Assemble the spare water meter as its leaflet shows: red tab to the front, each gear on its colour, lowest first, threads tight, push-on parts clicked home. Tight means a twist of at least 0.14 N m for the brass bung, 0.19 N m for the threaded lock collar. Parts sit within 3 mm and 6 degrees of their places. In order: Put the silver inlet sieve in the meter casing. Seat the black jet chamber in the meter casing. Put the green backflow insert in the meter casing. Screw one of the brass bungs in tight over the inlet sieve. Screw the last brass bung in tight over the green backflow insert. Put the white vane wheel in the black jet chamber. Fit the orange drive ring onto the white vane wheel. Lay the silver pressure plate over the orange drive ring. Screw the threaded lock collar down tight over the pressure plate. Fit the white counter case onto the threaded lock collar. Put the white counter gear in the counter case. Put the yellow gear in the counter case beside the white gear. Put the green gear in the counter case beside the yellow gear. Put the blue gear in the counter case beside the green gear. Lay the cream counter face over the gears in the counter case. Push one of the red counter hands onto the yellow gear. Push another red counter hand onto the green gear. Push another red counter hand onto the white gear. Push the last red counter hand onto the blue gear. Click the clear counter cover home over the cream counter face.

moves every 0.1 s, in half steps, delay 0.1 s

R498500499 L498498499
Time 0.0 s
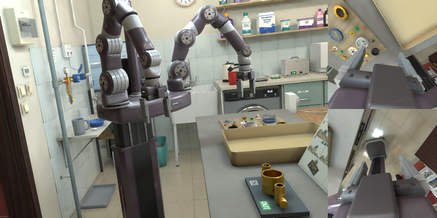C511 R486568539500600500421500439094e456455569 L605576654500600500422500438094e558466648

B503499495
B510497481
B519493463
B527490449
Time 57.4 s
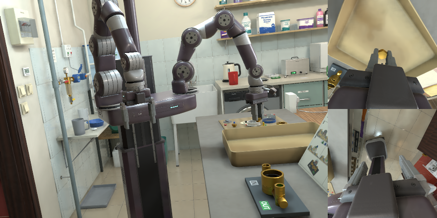C511 R470568524500600500410500457094e447455560 L603597605500600500589500546024e571477611

hold
L492500476500504500500
L486500450500510500500
L479502419500518500500
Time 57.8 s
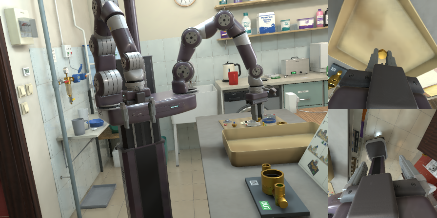C511 R471568525500600500410500457094e447455560 L603598602500600500590500544024e571478607

L472504398500524500500
L468506384498526499500
L468506380497526501500
L470506381497526501500
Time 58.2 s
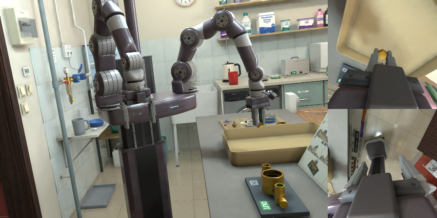C511 R471568524500600500410500457094e447455560 L597599580501600501596499528024e567480592

L470504381497524501500
L468504380497522501500
L468506380497520501500
L468506380496516500500
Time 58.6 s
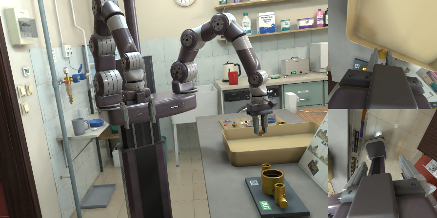C511 R471568524500600500410500457094e447455560 L590601554500600502599499511024e563485577

L468504380497514501500
L470504381497514501500
L470504381497512501500
L471508381497508501500
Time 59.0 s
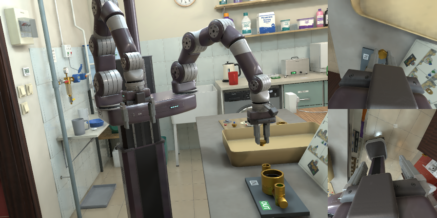C511 R470568524500600500410500457094e447455560 L583603528500600501600500500024e557493563

L473512391496508500500
L479520419496508500500
L487526451
L494518477498502499500
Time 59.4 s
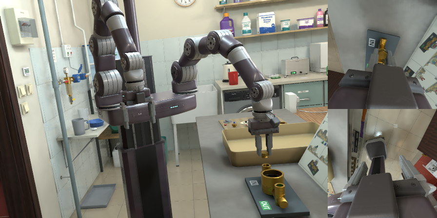C511 R470568524500600500410500457094e447455560 L578607508500600501600500495024e554504554

hold
hold
hold
hold
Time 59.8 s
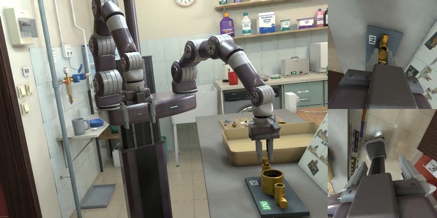C511 R470568524500600500410500457094e447455560 L578609506500600500600500494024e554505554

hold
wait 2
L501498503
hold
hold
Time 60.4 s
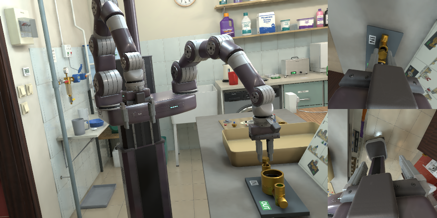C511 R470568524500600500410500457094e447455560 L578609506500600500600500494024e554505554

hold
L501502503
L503506506
L502508505
L501508503
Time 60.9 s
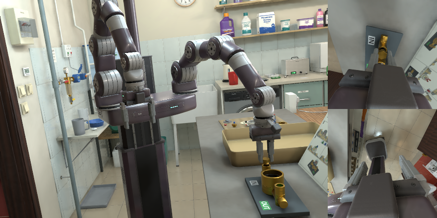C511 R470568524500600500410500457094e447455560 L578610507500600500600500494024e555506553

L500506500
L499504502
hold
hold
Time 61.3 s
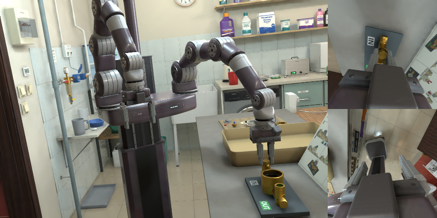C511 R470568524500600500410500457094e447455560 L579612506500600500600500494025e555507553

hold
L499498502500548500500
L499498502500598500500
L499498502500614500500
L499498502500614500500
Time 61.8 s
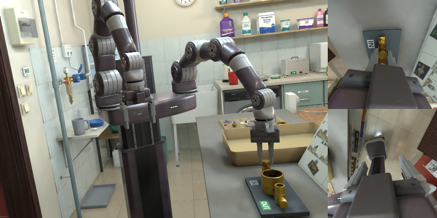C511 R470568524500600500410500457094e447455560 L579612506500600500587500450024e555507553

L497498501500614500500
L497498501500616500500
L497498501500616500500
L497498501499614502500
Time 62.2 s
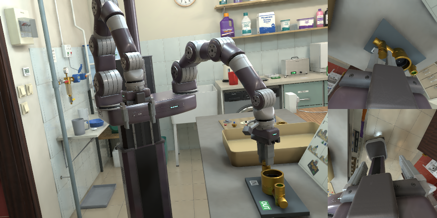C511 R471568524500600500410500457094e447455560 L579612506500600500518500402024e555508553

L497498501499616502500
L497498501498616499500
L497498501498616499500
L496498503499614502500
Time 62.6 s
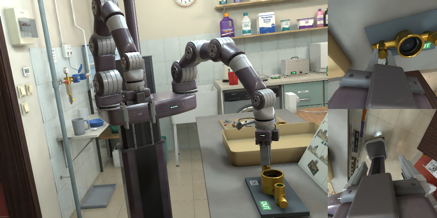C511 R470568524500600500410500457094e447455560 L579612506500600500436500423024e555508553

L496498503499616502500
L496498503500616500500
L496498503500616500500
L498498504499614502500
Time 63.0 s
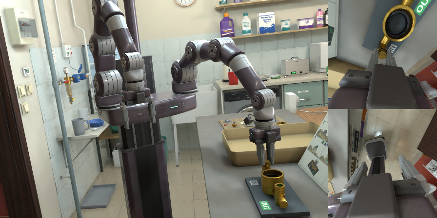C511 R470568524500600500410500457094e447455560 L579612506500600500400500499024e555508553

L498498504499614502500
L498498504500616500500
L498498504500616500500
L498496504500616500500
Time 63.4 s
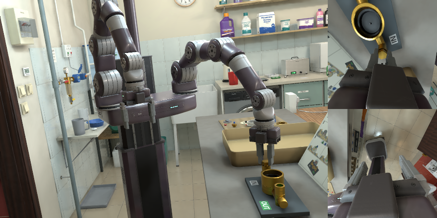C511 R470568524500600500410500457094e447455560 L578612506500600500435500576024e555508553

L498496504500616500500
L498496504500614500500
L499496502500614500500
L499496502500608500500
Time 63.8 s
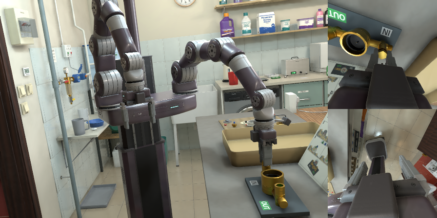C511 R470568524500600500410500457094e447455560 L578612506500600500516500599024e555508553

L499496502500568500500
L499496502500524500500
hold
hold
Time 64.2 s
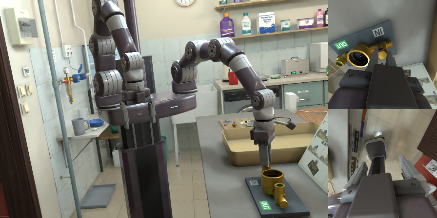C511 R470568524500600500410500457094e447455560 L578612506500600500555500584024e555508553

L499498502500500500511
hold
L498498504500492500500
L499498502500452500500
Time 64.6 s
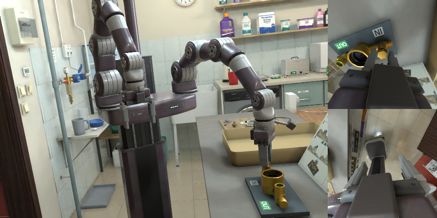C511 R470568524500600500410500457094e447455560 L578612506500600500554500584035e555508553

L499498502500408500500
L499498502500388500500
L499498502500386500500
L499498502500386500500
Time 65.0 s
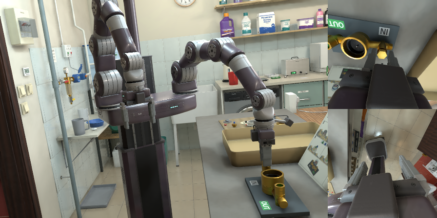C511 R470568524500600500410500457094e447455560 L578612506500600500490500599035e555508553

L499498502500384500500
L497498501500384500500
L497498501500384500500
L499498502500386500500
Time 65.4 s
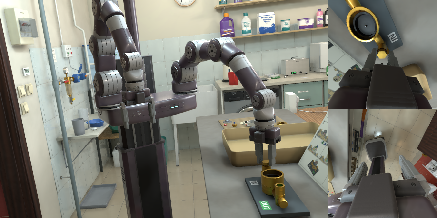C511 R470568524500600500410500457094e447455560 L578612506500600500417500556035e555508553

L499498502500384500500
L499498502499384502500
L499498502499386502500
L499498502502386501500
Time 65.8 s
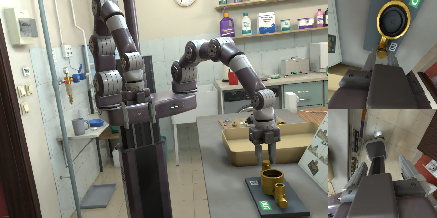C511 R470568524500600500410500457094e447455560 L578612506500600499404500473035e555508553

L499498502502384501500
L499498502500384500500
L499498502500384500500
L499498502500384500500
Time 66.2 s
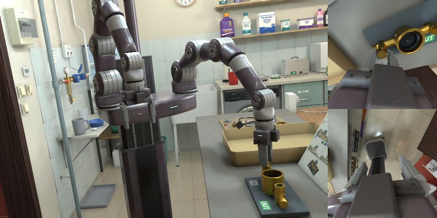C511 R470568524500600500410500457094e447455560 L578612506500600500459500409035e555508553

L499498502500384500500
L499498502500386500500
L499498502500386500500
L499498502500384500500
